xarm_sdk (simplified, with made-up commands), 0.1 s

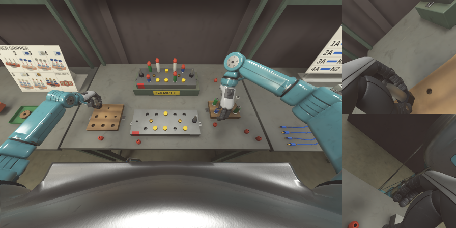R 383 -241 159, 0 0 -100, -98 21 0, 45, tips 15 17 124, 24 77 125, 6 77 125. L 491 440 65, 0 0 -100, -100 -7 0, 19, tips 15 -31 124, 24 -65 125, 6 -63 124. Base. Head 0 60. Camera 97 0 636, 50 0 -87, 0 -100 0
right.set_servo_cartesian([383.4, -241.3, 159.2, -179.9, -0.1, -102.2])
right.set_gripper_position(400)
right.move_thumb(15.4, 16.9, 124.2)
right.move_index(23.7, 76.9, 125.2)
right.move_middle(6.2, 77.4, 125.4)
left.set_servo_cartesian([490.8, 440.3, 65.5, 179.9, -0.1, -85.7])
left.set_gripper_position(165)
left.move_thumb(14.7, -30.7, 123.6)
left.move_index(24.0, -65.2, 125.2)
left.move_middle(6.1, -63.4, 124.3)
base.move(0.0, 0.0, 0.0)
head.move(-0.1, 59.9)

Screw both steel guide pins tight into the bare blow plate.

right.set_servo_cartesian([385.5, -219.6, 153.2, -179.9, -0.1, -92.7])
right.set_gripper_position(403)
right.move_thumb(15.3, 17.0, 124.5)
right.move_index(23.9, 76.2, 125.4)
right.move_middle(6.1, 76.9, 125.4)
left.set_servo_cartesian([477.3, 404.6, 74.9, 180.0, -0.1, -76.8])
left.set_gripper_position(35)
left.move_thumb(16.8, -48.7, 117.6)
left.move_index(22.1, -54.2, 121.7)
left.move_middle(6.1, -56.9, 121.8)
